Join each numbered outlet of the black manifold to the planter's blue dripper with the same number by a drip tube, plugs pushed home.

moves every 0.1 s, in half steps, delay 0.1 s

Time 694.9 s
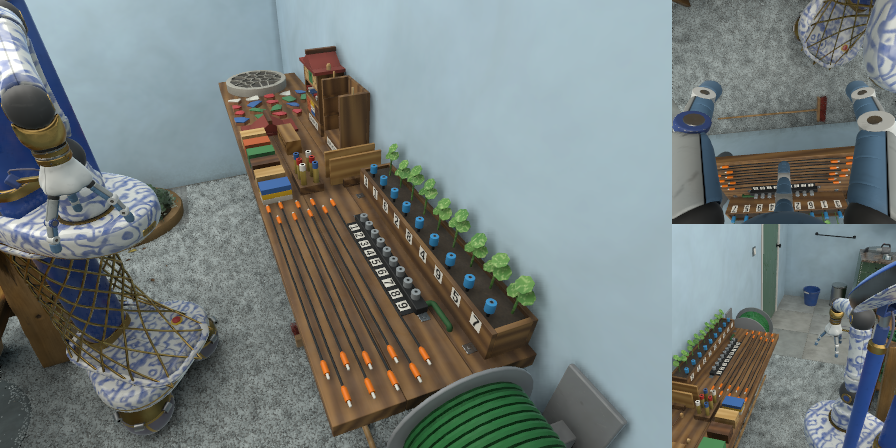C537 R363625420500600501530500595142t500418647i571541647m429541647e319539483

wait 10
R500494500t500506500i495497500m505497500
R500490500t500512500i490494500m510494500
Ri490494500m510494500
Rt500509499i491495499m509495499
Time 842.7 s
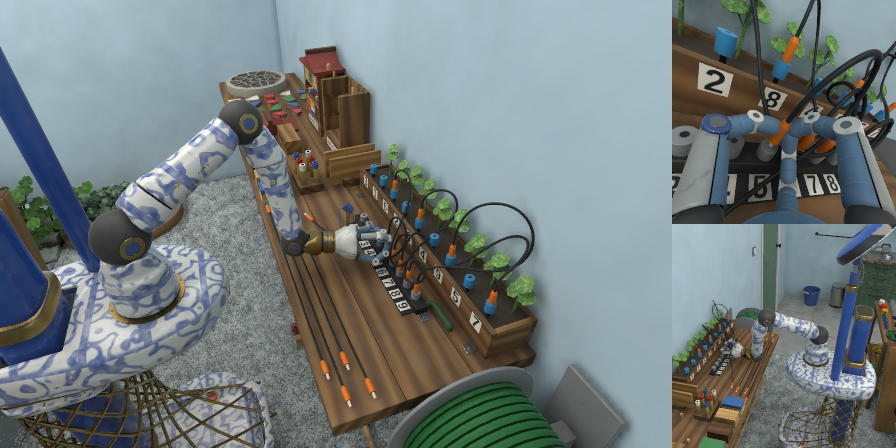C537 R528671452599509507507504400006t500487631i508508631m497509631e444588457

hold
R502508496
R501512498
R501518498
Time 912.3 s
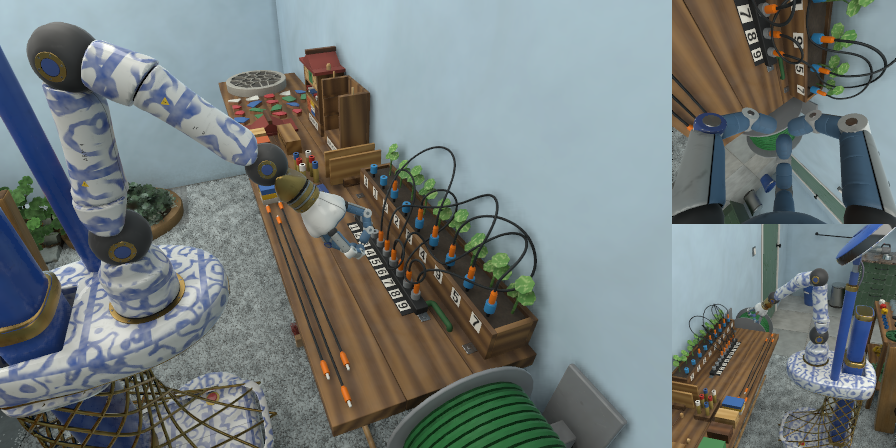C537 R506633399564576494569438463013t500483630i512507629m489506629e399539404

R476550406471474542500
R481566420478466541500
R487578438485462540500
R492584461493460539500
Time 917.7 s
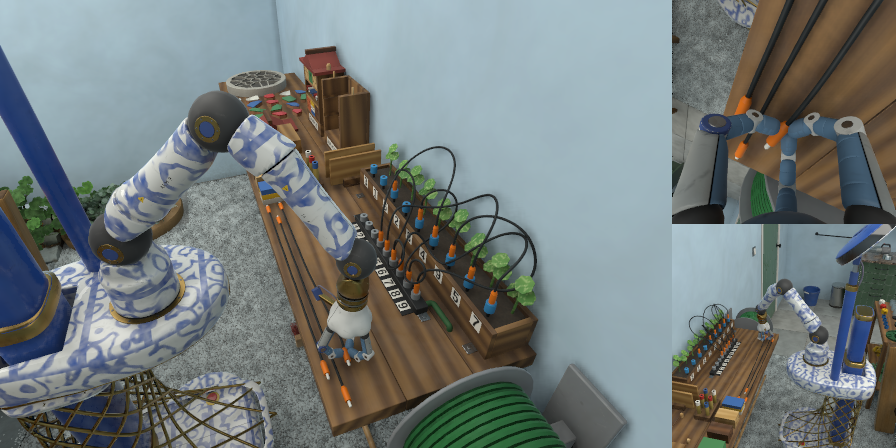C537 R497683377493599489595510530007t500487630i508508630m496509630e449563403

R516446503490538460500t500518488i480485480m515484481
R521452503494542462500t500518488m516484481
R523458502499542464500t500520486i478483476m518483477
R526462501503544466500t500522484i476482472m520481473
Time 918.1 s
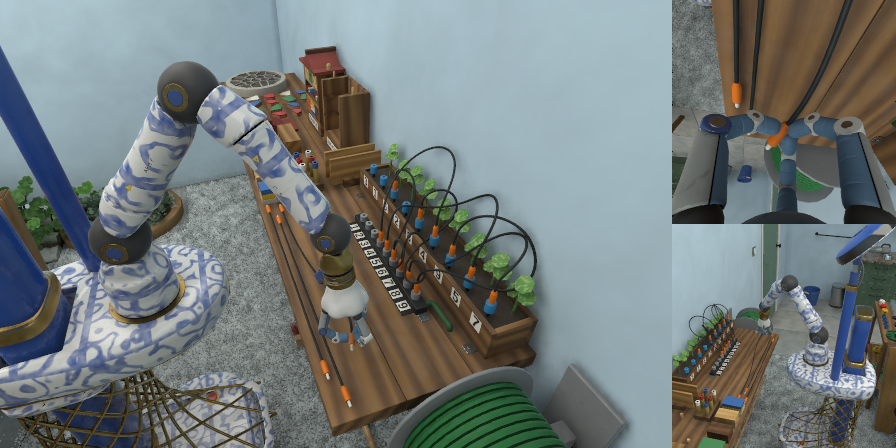C537 R501672378517597481599484504007t500487630i508508631m496509630e437554410

R528466502507546466500t500523482i474481470m521481471
R529472505513546464500i474481469
R530476503516546466500t500523482m521480470
R530478501520544467500
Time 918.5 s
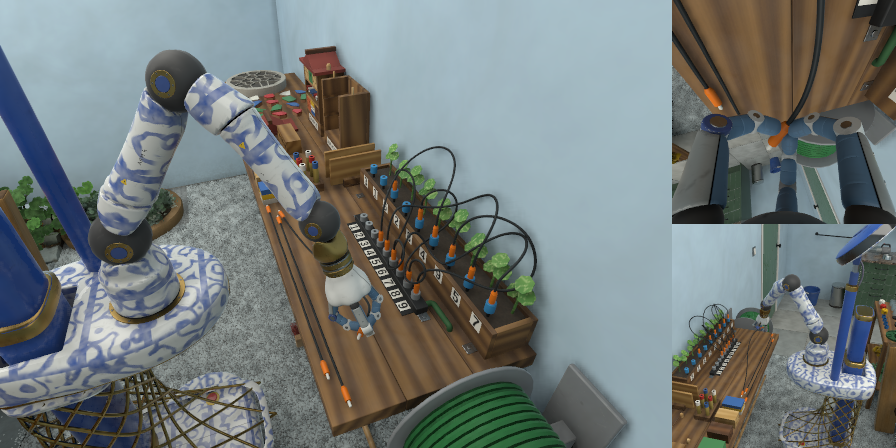C537 R508665378534591478587461471006t500488631i508508631m496509631e433551414

R531482504523542467500
R529486505523540467500t500523483i475482471m520481472
R525486508525538467500i475482470
R525486512527536466500t500520486i477483476m518482477
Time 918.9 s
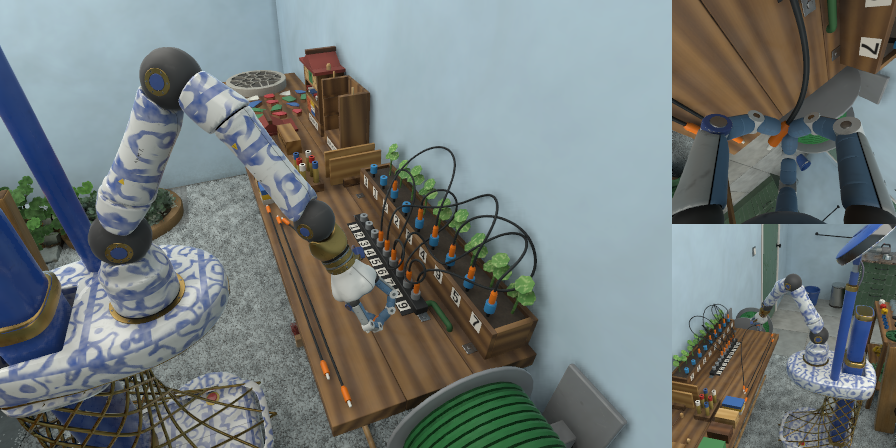C537 R514661379548585478562450440006t500488631i508508631m497509631e431550413

R524488516530536466500t500518488i480485479m515484480
R520490523532536466500t500519487i479484478m517483479
R517490535532534466500m517483478
R510490562527524471500t500518488i480484479m515483480
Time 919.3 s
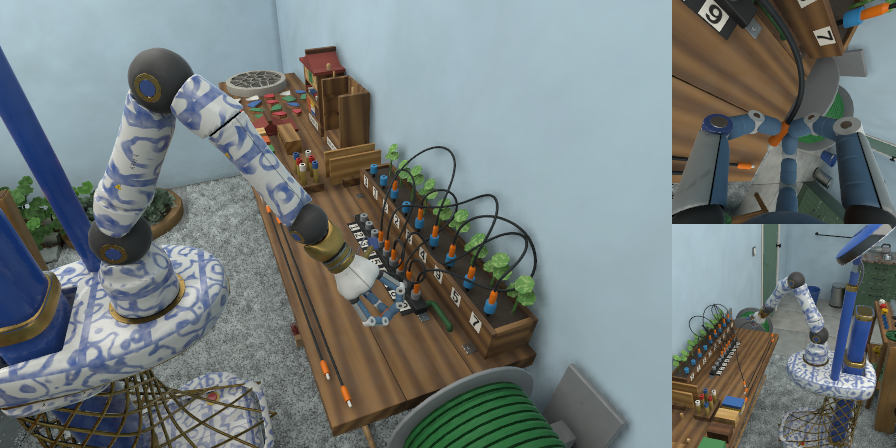C537 R520658382562576480530454417006t500488631i508509632m497510631e430549406

R503490590522516477500
R488496612515510483500
R475502621511508487500
R470504628510506489500
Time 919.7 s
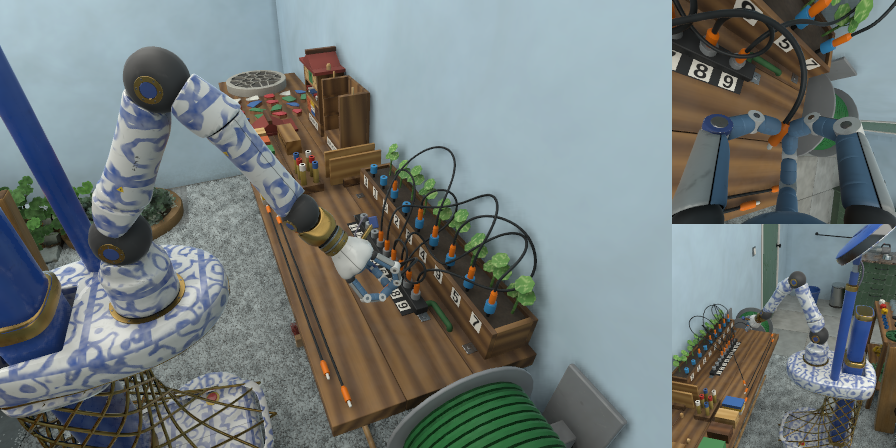C537 R521656399572567482510465407006t500488631i508508632m497510631e428548407

R468506627509506491500
R468506627509504491500
R467506628510504489500
R469506629510504489500
